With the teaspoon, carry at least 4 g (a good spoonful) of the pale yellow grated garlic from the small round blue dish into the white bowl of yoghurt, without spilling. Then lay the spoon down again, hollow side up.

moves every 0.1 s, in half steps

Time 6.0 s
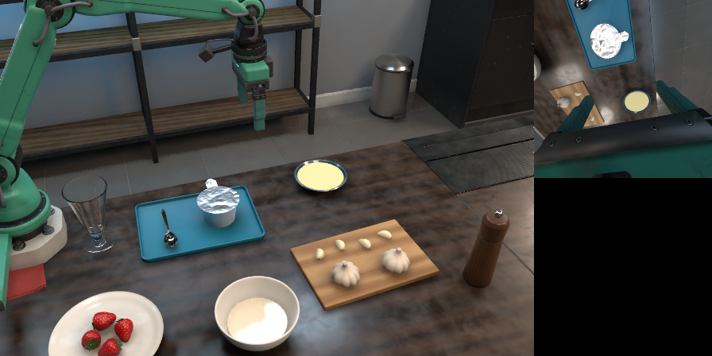C537 R489642497500600500469500595110

R500500500500500500460
R493504498500494500460
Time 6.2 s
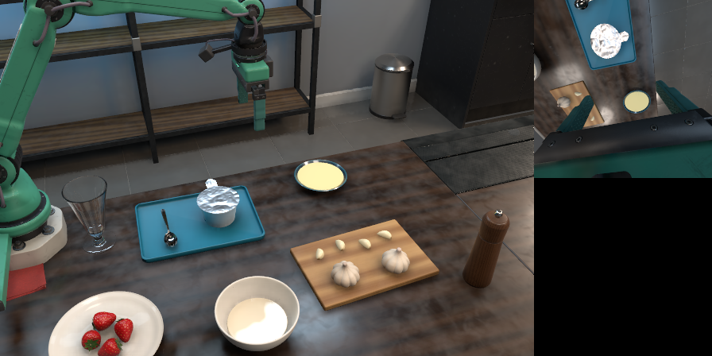C537 R489642497500600500469500595107

R482512493500484500460
R462528487500464500460
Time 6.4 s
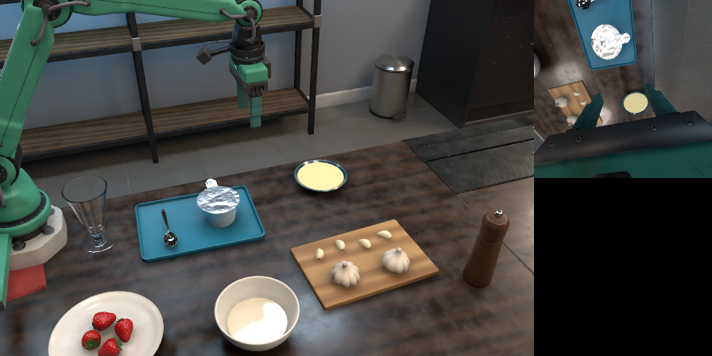C537 R487643496500600500464500593063

R438544479500442500460
R418560472500424500475
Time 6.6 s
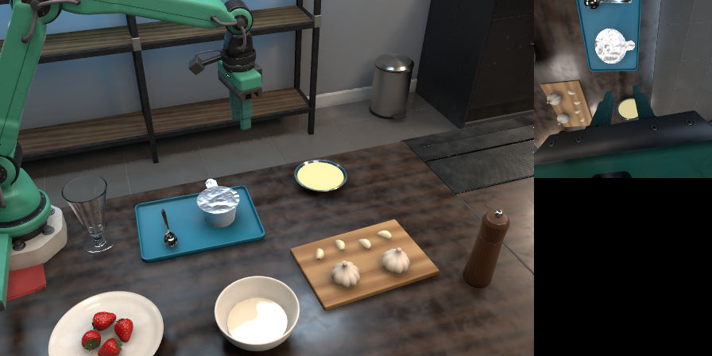C537 R482647494500600500448500585030

R406566469500412500500
R401570468500408500500
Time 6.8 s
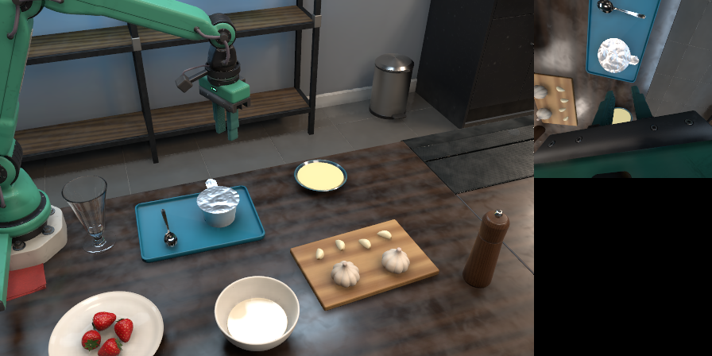C537 R474653492500600500428500569030

R400570466500406500500
R400572466500406500500
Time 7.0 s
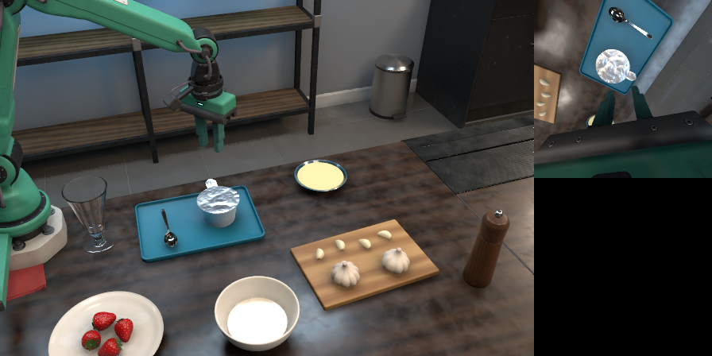C537 R465659489501600500412501547030

R399574467498406501500
R401580468498410501500
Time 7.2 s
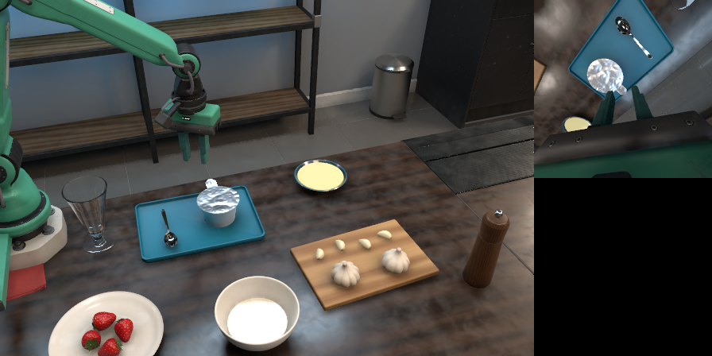C537 R457666486501600500402501521030

R406588469498416501500
R418596472500426500500
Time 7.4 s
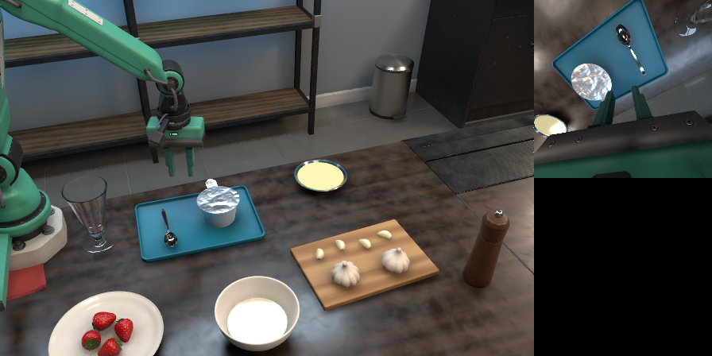C537 R449673484500600500400500497030

R429598477500438500500
R445590482500454500500
